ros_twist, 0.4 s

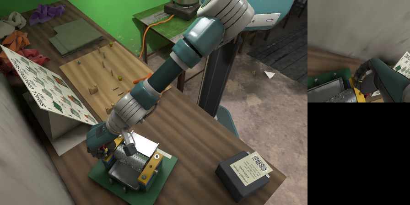R 506 -584 922, -5 -2 -100, 12 -99 1, 6, tips 15 34 124, 24 53 125, 6 58 125, -10 43 56, -22 42 51. Base. Camera 837 -440 1556, -64 4 -77, 8 100 -2

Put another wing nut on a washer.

twist: {linear: {x: 0.000, y: -0.005, z: 0.001}, angular: {x: 0.00, y: 0.00, z: -0.89}}
gripper: {position: 0.000}
thumb: {thumb_x: 0.000, thumb_y: 0.000, thumb_z: 0.000}
index: {index_x: 0.000, index_y: 0.000, index_z: 0.000}
middle: {middle_x: 0.000, middle_y: 0.000, middle_z: 0.000}
ring: {ring_x: 0.000, ring_y: 0.000, ring_z: 0.000}
little: {little_x: 0.000, little_y: 0.000, little_z: 0.000}
cmd_vel: {linear: {x: 0.000, y: 0.000}, angular: {z: 0.000}}
